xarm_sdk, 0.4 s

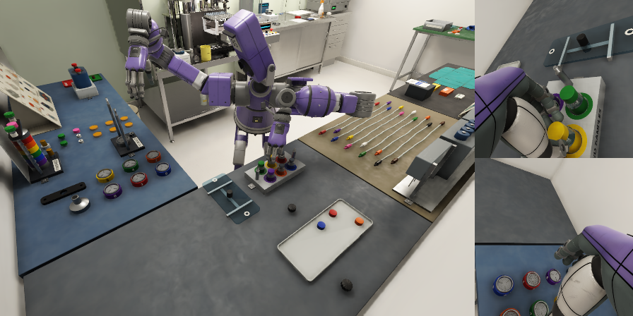R 402 -418 307, 0 0 -100, 100 0 0, 96, tips 15 -12 123, 21 106 124, 4 106 125, -13 107 122. L 463 54 74, 0 1 -100, -98 19 0, 22, tips 15 -28 124, 24 -65 125, 6 -65 125, -10 -42 56. Base. Camera 1198 -40 672, -77 -4 -64, -7 100 1
right.set_servo_cartesian([402.2, -417.9, 307.0, 180.0, 0.0, 90.0])
right.set_gripper_position(850)
right.move_thumb(14.9, -12.0, 123.1)
right.move_index(21.1, 105.7, 124.2)
right.move_middle(3.9, 106.3, 125.3)
right.move_ring(-12.6, 106.7, 121.6)
left.set_servo_cartesian([462.9, 53.5, 73.9, -179.8, 0.4, -101.0])
left.set_gripper_position(197)
left.move_thumb(15.2, -27.9, 124.1)
left.move_index(23.8, -65.0, 124.8)
left.move_middle(5.8, -65.3, 125.3)
left.move_ring(-9.9, -42.4, 56.3)
base.move(0.0, 0.0, 0.0)

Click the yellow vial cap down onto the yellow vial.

left.set_servo_cartesian([466.2, 53.9, 88.6, -179.8, 0.4, -101.2])
left.set_gripper_position(256)
left.move_thumb(15.1, -25.2, 124.1)
left.move_index(23.9, -68.0, 124.9)
left.move_middle(5.8, -69.1, 125.3)
left.move_ring(-9.9, -41.4, 61.3)
